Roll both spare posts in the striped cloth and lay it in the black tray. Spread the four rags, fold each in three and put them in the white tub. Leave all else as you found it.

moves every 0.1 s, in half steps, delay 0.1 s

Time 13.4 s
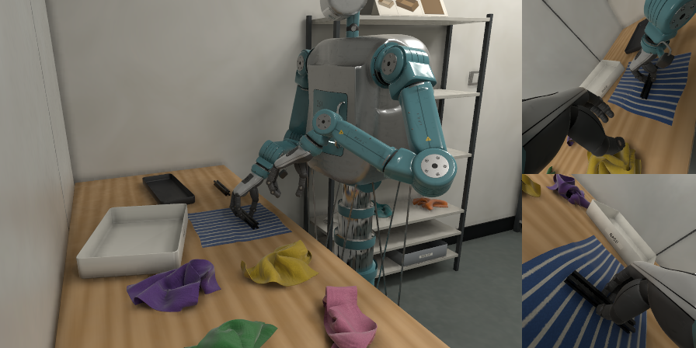C517 R483626559500600500407500462015t515531624i522560626m504561626e532583637 L515592515500600500599500486041t515481624i521425625m504425625e594566470

hold
Rt501510498i499493498m500496499
Rt500499500i500499500m500499500
Ri500501500m500501500
Rt500499500i500502500m500502500
Rt500499500i500503500m500503500
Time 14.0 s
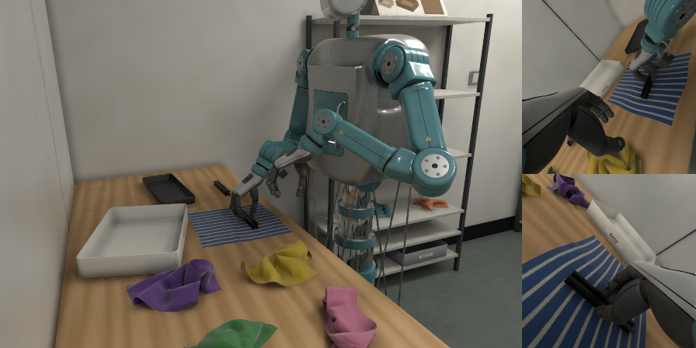C517 R483626559500600499408500462017t515529625i522561626m504561626e532583637 L515592515500600500599500486041t515481624i521425625m504425625e594566470

Rt500498500i500503500m500503500
Rt500492500i500509500m500509500
Rt500490500i500512500m500511500
hold
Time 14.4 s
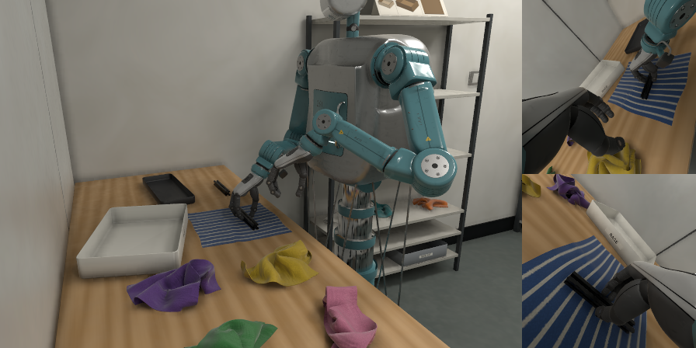C517 R483626559500600499408500462022t515527625i522564626m504565626e532583637 L515592515500600500599500486041t515481624i521425625m504425625e594566470

Rm500505499
hold
hold
hold
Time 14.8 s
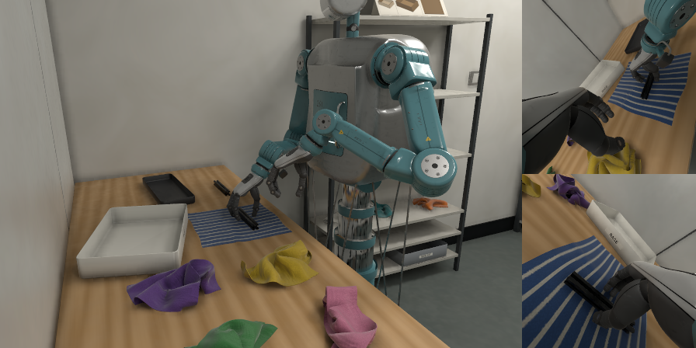C517 R483626559500600499408500462042t515518625i522575626m504575625e532583637 L515592515500600500599500486041t515481624i521425625m504425625e594566470

hold
R500488502
R498464504
R496450508
R495450512
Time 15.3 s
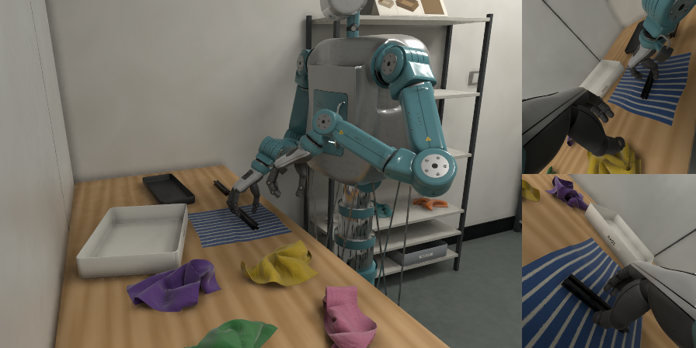C517 R483623559500600499407500462042t515518625i522575626m504575625e531583637 L515592515500600500599500486041t515481624i521425625m504425625e594566470

R491460520
R489474527
R486482539
R483486553
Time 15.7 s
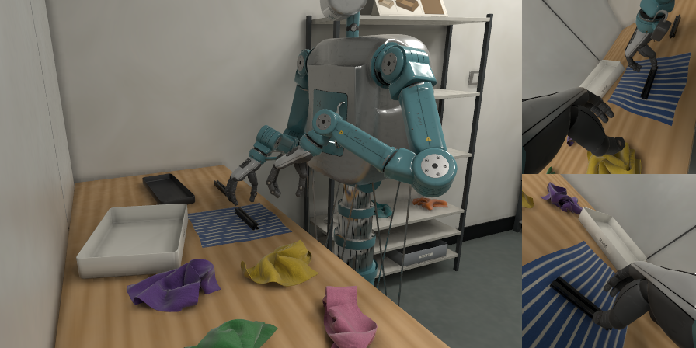C517 R481614563500600499408500462042t515518625i522575626m504575625e530582640 L515592515500600500599500486041t515481624i521425625m504425625e594566470

R477488565
R474492577e490478573
R472492586e490470581
R471492592
